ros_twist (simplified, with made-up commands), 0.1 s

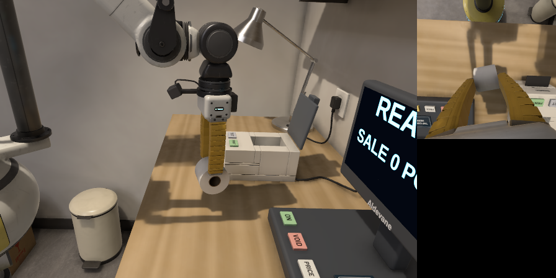R 363 443 112, 0 0 -100, -85 53 0, 54. Camera 738 43 417, -63 66 -41, 71 70 3

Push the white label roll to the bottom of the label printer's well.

twist: {linear: {x: -0.002, y: 0.163, z: 0.142}, angular: {x: 0.01, y: 0.02, z: -0.18}}
gripper: {position: 0.046}
